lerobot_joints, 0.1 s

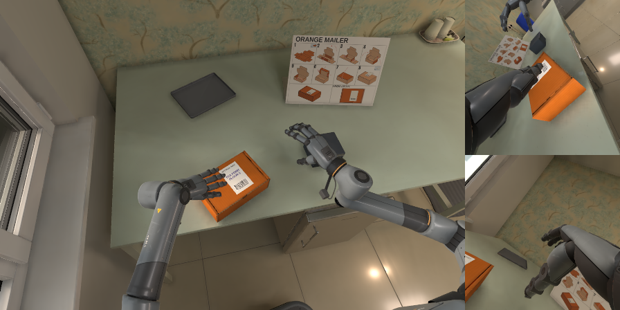R joints 22 52 -40 116 -25 -34 82, 632 -108 1210, 72 26 -64, 62 15 77, 96, tips 17 -13 122, 29 106 123, 6 107 125, -18 107 121. L joints 40 66 -35 97 101 -60 -55, 616 243 1105, 20 -4 -98, -23 97 -8, 28, tips 58 -103 74, 33 -142 97, 6 -153 101, -22 -144 97. Torso joints 811. Base. Camera 224 277 1938, 51 -20 -84, -34 -94 2
{"right_j1.pos": 22.3, "right_j2.pos": 51.8, "right_j3.pos": -39.8, "right_j4.pos": 116.1, "right_j5.pos": -25.4, "right_j6.pos": -34.5, "right_j7.pos": 82.0, "right_grip.pos": 100, "right_thumb_x.pos": 16.7, "right_thumb_y.pos": -13.0, "right_thumb_z.pos": 121.7, "right_index_x.pos": 29.1, "right_index_y.pos": 105.9, "right_index_z.pos": 123.2, "right_middle_x.pos": 5.6, "right_middle_y.pos": 107.0, "right_middle_z.pos": 124.8, "right_ring_x.pos": -18.0, "right_ring_y.pos": 107.0, "right_ring_z.pos": 120.9, "left_j1.pos": 40.0, "left_j2.pos": 66.2, "left_j3.pos": -34.9, "left_j4.pos": 96.5, "left_j5.pos": 101.0, "left_j6.pos": -60.5, "left_j7.pos": -54.6, "left_grip.pos": 29, "left_thumb_x.pos": 58.2, "left_thumb_y.pos": -103.3, "left_thumb_z.pos": 73.9, "left_index_x.pos": 33.2, "left_index_y.pos": -141.8, "left_index_z.pos": 97.4, "left_middle_x.pos": 5.6, "left_middle_y.pos": -153.2, "left_middle_z.pos": 101.4, "left_ring_x.pos": -21.9, "left_ring_y.pos": -144.4, "left_ring_z.pos": 96.8, "t1.pos": 811.0, "forward.pos": 0.0, "left.pos": 0.0, "turn_left.pos": 0.0}

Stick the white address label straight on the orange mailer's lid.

{"right_j1.pos": 22.2, "right_j2.pos": 51.8, "right_j3.pos": -39.7, "right_j4.pos": 116.0, "right_j5.pos": -25.5, "right_j6.pos": -34.4, "right_j7.pos": 82.1, "right_grip.pos": 100, "right_thumb_x.pos": 16.9, "right_thumb_y.pos": -13.1, "right_thumb_z.pos": 122.2, "right_index_x.pos": 28.6, "right_index_y.pos": 106.5, "right_index_z.pos": 124.0, "right_middle_x.pos": 5.6, "right_middle_y.pos": 106.7, "right_middle_z.pos": 124.7, "right_ring_x.pos": -18.4, "right_ring_y.pos": 106.8, "right_ring_z.pos": 120.6, "left_j1.pos": 39.4, "left_j2.pos": 69.7, "left_j3.pos": -31.3, "left_j4.pos": 93.5, "left_j5.pos": 106.2, "left_j6.pos": -64.7, "left_j7.pos": -59.4, "left_grip.pos": 29, "left_thumb_x.pos": 57.8, "left_thumb_y.pos": -103.1, "left_thumb_z.pos": 73.9, "left_index_x.pos": 33.1, "left_index_y.pos": -142.7, "left_index_z.pos": 96.3, "left_middle_x.pos": 5.6, "left_middle_y.pos": -152.3, "left_middle_z.pos": 101.8, "left_ring_x.pos": -21.9, "left_ring_y.pos": -144.4, "left_ring_z.pos": 96.7, "t1.pos": 811.3, "forward.pos": 0.0, "left.pos": 0.0, "turn_left.pos": 0.0}
